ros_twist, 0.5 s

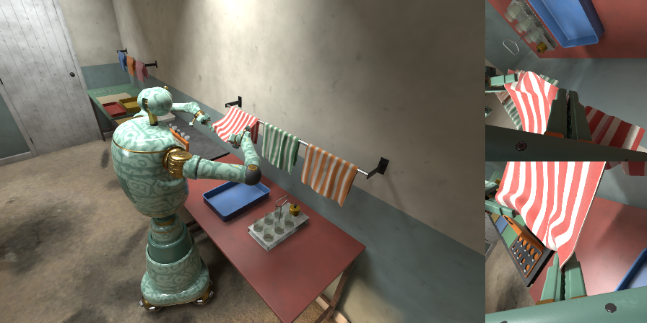R 485 -46 358, 25 79 -56, 72 -54 -44, 2. L 485 175 356, 25 -79 -56, 72 54 -44, 2. Base. Camera -309 -1099 1084, 53 64 -55, 78 -63 2

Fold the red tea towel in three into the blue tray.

right_twist: {linear: {x: -0.099, y: -0.011, z: 0.174}, angular: {x: 0.00, y: 0.38, z: 0.00}}
right_gripper: {position: 0.000}
left_twist: {linear: {x: -0.099, y: -0.008, z: 0.174}, angular: {x: -0.01, y: 0.38, z: 0.00}}
left_gripper: {position: 0.000}
cmd_vel: {linear: {x: 0.000, y: 0.000}, angular: {z: 0.000}}
